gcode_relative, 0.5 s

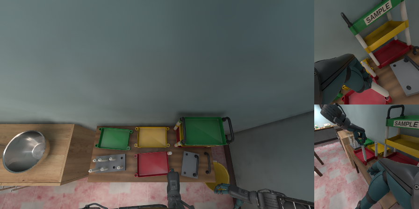R -22 -381 214, -50 36 -78, 69 71 -11, 96, tips 15 -12 123, 21 106 124, 4 106 125, -13 107 122. L 95 -99 214, 6 -3 -100, -100 0 -6, 0, tips 14 -38 124, 23 -47 125, 5 -55 125, -10 -43 56. Base. Head 0 69. Camera 216 0 1079, 36 0 -93, 0 -100 0

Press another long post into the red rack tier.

T2 G91 G1 X-1.6 Y1.3 Z-4.5 A2.8 B1.2 C-0.5 S0.0
